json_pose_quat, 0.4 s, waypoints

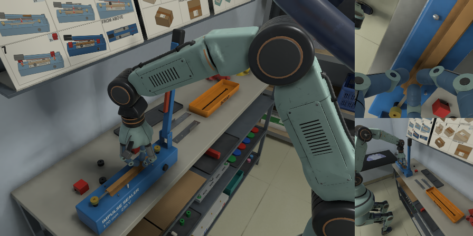R 462 89 940, -2 -7 -100, 100 -2 -2, 11, tips 0 -15 144, 11 6 143, -11 7 143. Base. Camera 51 498 1489, 47 -68 -57, -82 -58 1
{"arm": {"position": [0.462, 0.089, 0.940], "rotation": [0.016, 0.713, 0.700, -0.032], "gripper": 0.011, "thumb": [0.000, -0.015, 0.144], "index": [0.011, 0.006, 0.143], "middle": [-0.011, 0.007, 0.143]}, "base": [0.000, 0.000, 0.000]}

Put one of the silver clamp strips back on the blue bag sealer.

{"arm": {"position": [0.400, -0.047, 0.937], "rotation": [0.114, 0.788, 0.604, -0.037], "gripper": 0.025, "thumb": [0.000, -0.020, 0.146], "index": [0.018, 0.010, 0.146], "middle": [-0.018, 0.010, 0.146]}}
